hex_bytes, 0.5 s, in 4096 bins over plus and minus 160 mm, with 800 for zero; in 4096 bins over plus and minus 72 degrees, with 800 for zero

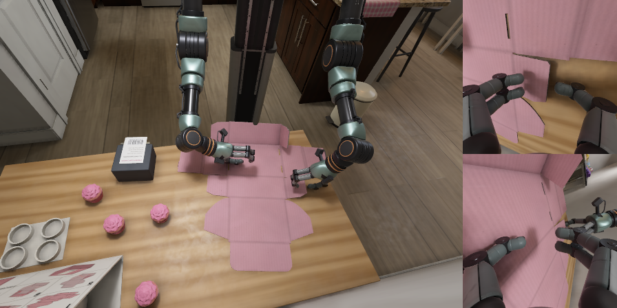R 104 681 467, 86 50 5, 50 -83 -26, 41, tips 0 -29 128, 12 30 131, -12 30 131. L 299 710 385, -36 93 0, 93 36 -1, 43, tips 0 30 129, 12 -30 131, -12 -30 131. Base. Camera 1506, 5 81 59, 100 -6 0

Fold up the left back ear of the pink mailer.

80080080080080080093C8008008008008008008008008007FB78883683D800800A65800800800800800800800800800800800800
